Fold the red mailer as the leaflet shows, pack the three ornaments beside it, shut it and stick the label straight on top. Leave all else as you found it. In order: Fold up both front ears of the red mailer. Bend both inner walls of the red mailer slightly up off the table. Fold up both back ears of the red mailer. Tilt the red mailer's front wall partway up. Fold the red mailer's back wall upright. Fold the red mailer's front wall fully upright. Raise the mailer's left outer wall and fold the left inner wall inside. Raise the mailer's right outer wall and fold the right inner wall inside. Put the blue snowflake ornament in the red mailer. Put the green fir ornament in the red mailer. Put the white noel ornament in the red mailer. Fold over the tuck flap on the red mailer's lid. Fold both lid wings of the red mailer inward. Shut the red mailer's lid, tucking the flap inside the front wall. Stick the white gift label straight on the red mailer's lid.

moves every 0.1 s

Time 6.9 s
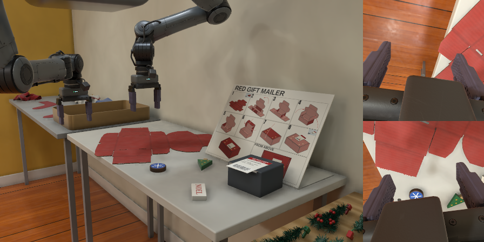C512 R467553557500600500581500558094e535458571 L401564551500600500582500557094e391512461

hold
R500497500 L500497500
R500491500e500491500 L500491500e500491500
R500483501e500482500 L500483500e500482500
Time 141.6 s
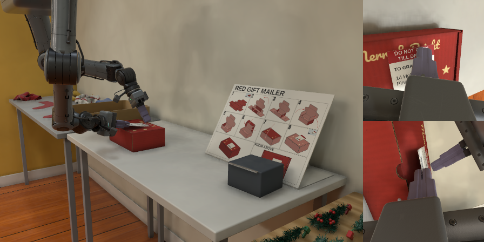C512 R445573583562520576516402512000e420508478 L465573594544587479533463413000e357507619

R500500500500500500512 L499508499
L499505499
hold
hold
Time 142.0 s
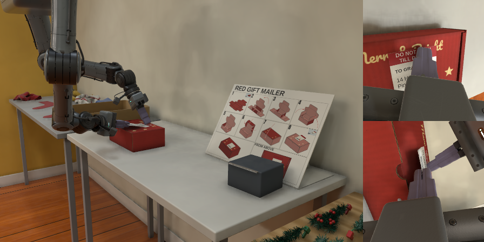C512 R445573583562520576516402512000e420508478 L465575594544587479532463413000e357507619

hold
hold
R499499499
R496497495
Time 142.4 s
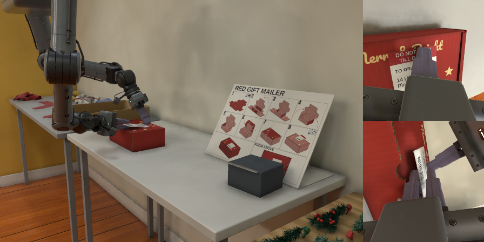C512 R445573583562520576516402512012e420508478 L465575594544587479532463413000e357507619

R492496490
R485494481
R482492474500500500506 L500502499
R491492472 L499497499
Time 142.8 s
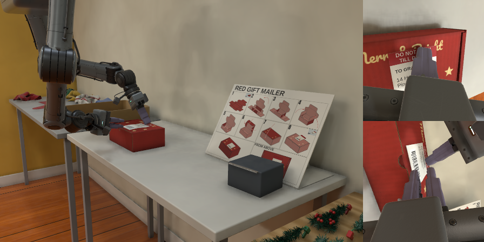C512 R439570575562520576517402512012e418507471 L465575594544587479532463413000e357507619

R504493473500500500512 L497491497
R510494474 L487492490
R510495474501500500512 L476499484
R508495474 L480507487
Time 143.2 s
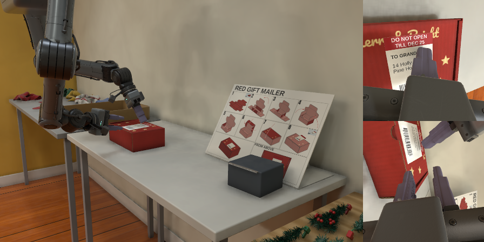C512 R442567564562520576517402512029e422503461 L460573590544587479533463413000e351508618

R509494474500500500506 L492510495
R512494475 L500508500
R511495474500500500506e513489483 L500504500
R509495474 L499497500
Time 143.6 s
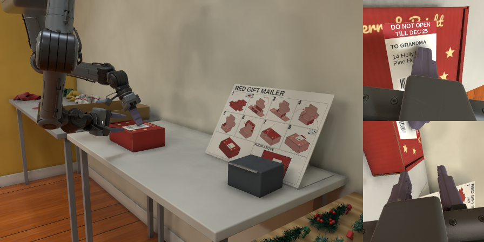C512 R446565553562520576517402512041e427498452 L458575589544587479532463413000e349508618

R510494474500500499506 L496491498
R509495474 L486493490
R510494474500500500506 L477499484
R509495474 L482506487
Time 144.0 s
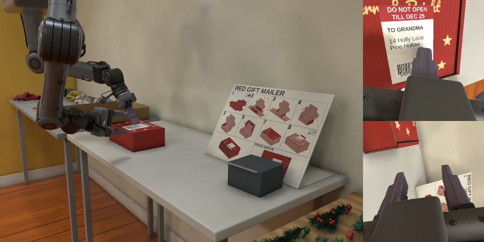C512 R451562541561520576516402512053e431492445 L452573585544587479533463413000e344508617

R510495474500500500506 L493510495
R511494475 L500508500
R509494476 L500505500e501500504
R505497485
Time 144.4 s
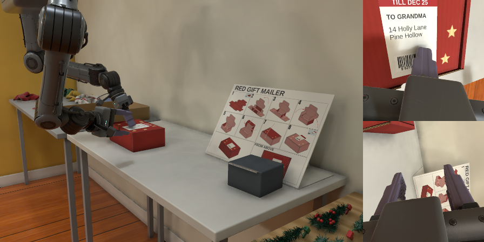C512 R455560531561520576517402512059e435486438 L450575583544587479532463413000e342508618

L500504499
R500500500
hold
L499501499500500500510
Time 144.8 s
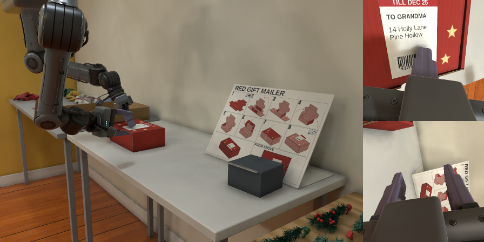C512 R456559528561520576516402512059e435485438 L450575583544587479532463413000e343508618

L498485499500500501507
L495468499501500502521
L491465501504501504500
L487473502507503506529
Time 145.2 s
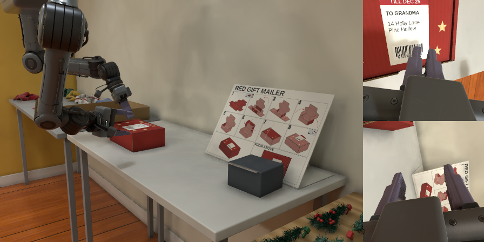C512 R456559528561520576516402512059e435485438 L448565583541589481533466412007e341508617

L486479502508504507500
L485484503508503508540
L485485504508503508540
L485486504508503508540
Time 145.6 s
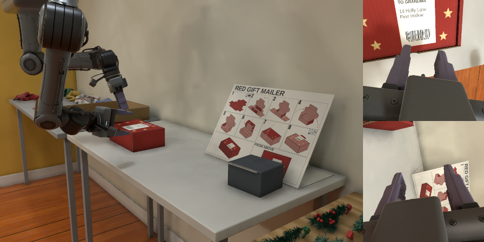C512 R456559528561520576516402512059e435485438 L441557585531595491531481407045e343510606

L485486503508503508529
L485486503508503508526
L487488503507503507500
L489491503506502505504
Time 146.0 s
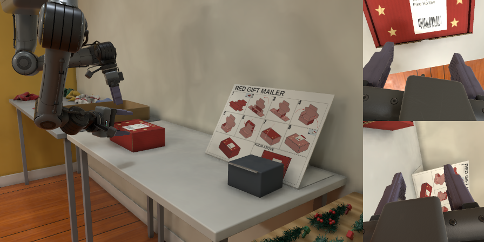C512 R456559528561520576516402512059e435485438 L435551586521598500528494404086e344510585

L492493502504502504500
R500500500 L495496501503501503500
L498498500
hold
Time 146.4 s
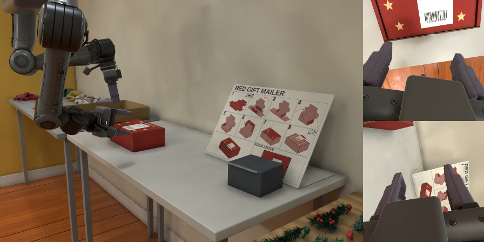C512 R456559528561520576516402512059e435485438 L433548587517598505527500404090e344509581

hold
hold
hold
hold
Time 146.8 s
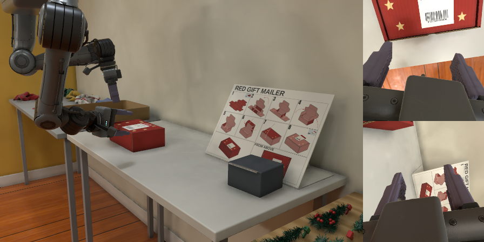C512 R456559528561520576516402512059e435485438 L433548587517598505527500404090e344509581

hold
hold
hold
hold
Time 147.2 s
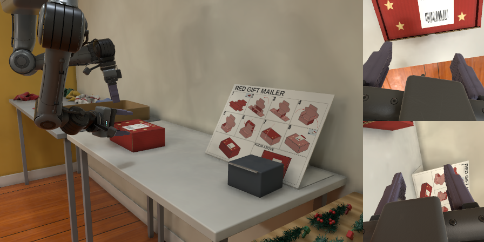C512 R456559528561520576516402512059e435485438 L433548587517598505527500404090e344509581

done
